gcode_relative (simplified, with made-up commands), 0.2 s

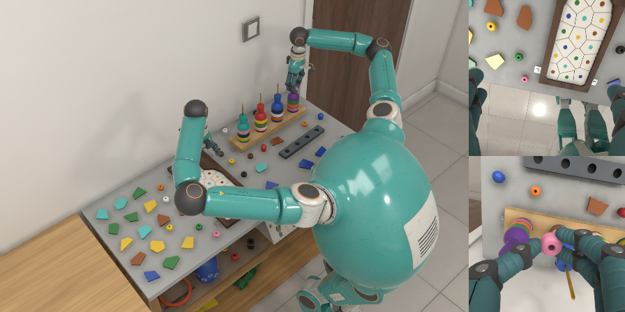R 506 -340 208, 0 1 -100, -8 100 1, 12, tips 0 -13 145, 12 17 146, -12 16 146. L 476 240 252, 0 0 -100, 0 -100 0, 126, tips 0 75 145, 12 -74 147, -12 -74 147. Base. Camera -371 991 1434, 48 -51 -71, -76 -65 -4

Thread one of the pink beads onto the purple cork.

T1 G91 G1 X19.3 Y-26.0 Z31.1 A0.1 B-0.1 C-5.4 S0.2
